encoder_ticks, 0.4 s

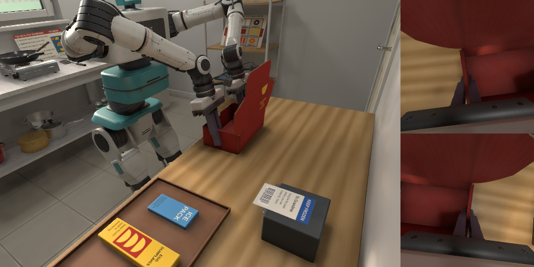R joints 109 23 -126 101 -93 55 78, 511 -112 33, 26 0 -96, 0 -100 0, 9. L joints 107 24 -126 101 -95 55 78, 512 118 23, 26 0 -97, 0 -100 0, 9. Torso joints 321. Base. Camera 867 -748 480, -49 72 -50, 84 54 -5
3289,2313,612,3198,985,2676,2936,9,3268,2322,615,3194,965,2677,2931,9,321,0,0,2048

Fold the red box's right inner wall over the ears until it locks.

3272,2305,605,3188,975,2669,2939,8,3268,2321,615,3193,964,2676,2932,0,321,0,0,2048
